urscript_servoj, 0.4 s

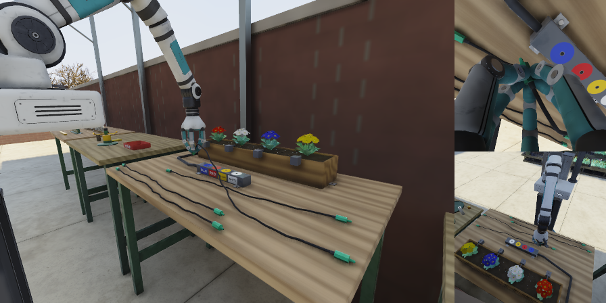R joints -15 44 102 -1 35 118, 574 137 918, -1 -1 -100, -21 -98 1, 10, tips 0 -14 143, 11 -4 148, 8 10 145, -8 10 145, -14 -4 148. Torso joints 791. Base. Camera 27 -643 1119, 68 70 -22, 72 -70 -3
servoj([-0.2628, 0.7736, 1.7731, -0.0150, 0.6057, 2.0535])
rq_move(238)
set_thumb([0.000, -0.014, 0.143])
set_index([0.011, -0.004, 0.148])
set_middle([0.008, 0.010, 0.145])
set_ring([-0.008, 0.010, 0.145])
set_little([-0.014, -0.004, 0.148])
set_torso([0.791])
set_base([0.000, 0.000, 0.0000])

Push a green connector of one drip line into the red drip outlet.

servoj([-0.3106, 0.9071, 1.5256, -0.3221, 0.9019, 2.3731])
rq_move(255)
set_thumb([0.000, -0.005, 0.137])
set_index([-0.016, 0.005, 0.129])
set_middle([-0.005, -0.007, 0.131])
set_ring([0.004, -0.006, 0.131])
set_little([0.014, 0.005, 0.128])
